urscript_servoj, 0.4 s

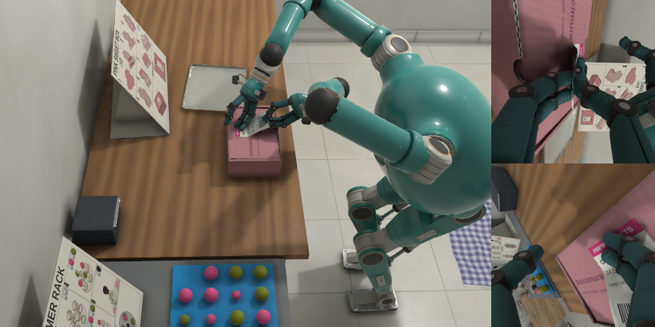R joints 136 67 -95 109 -95 39 30, 605 -20 918, 47 52 -71, -46 -54 -70, 68, tips 0 -44 145, 12 41 147, -12 42 146. L joints 148 27 -100 121 -125 100 133, 500 -48 910, 88 9 -46, 46 4 89, 0, tips 0 6 145, 12 -6 146, -12 -6 146. Torso joints 319. Base. Camera 627 1215 2094, -3 -67 -74, -100 2 3
servoj([2.3728, 1.1716, -1.6644, 1.8962, -1.6516, 0.6732, 0.5271]) # right
rq_move(117) # right
set_thumb([0.000, -0.044, 0.145]) # right
set_index([0.012, 0.041, 0.147]) # right
set_middle([-0.012, 0.042, 0.146]) # right
servoj([2.5875, 0.4657, -1.7508, 2.1106, -2.1760, 1.7477, 2.3167]) # left
rq_move(255) # left
set_thumb([0.000, 0.006, 0.145]) # left
set_index([0.012, -0.006, 0.146]) # left
set_middle([-0.012, -0.006, 0.146]) # left
set_torso([0.319])
set_base([0.000, 0.000, 0.0000])

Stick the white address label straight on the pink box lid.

servoj([2.3620, 1.1698, -1.6691, 1.9004, -1.6690, 0.6644, 0.5373]) # right
rq_move(106) # right
set_index([0.012, 0.048, 0.147]) # right
set_middle([-0.012, 0.047, 0.147]) # right
servoj([2.5873, 0.4668, -1.7508, 2.1103, -2.1773, 1.7459, 2.3157]) # left
set_thumb([0.000, -0.016, 0.132]) # left
set_index([0.012, 0.011, 0.138]) # left
set_middle([-0.012, 0.009, 0.138]) # left
set_base([0.000, 0.000, 0.0002])
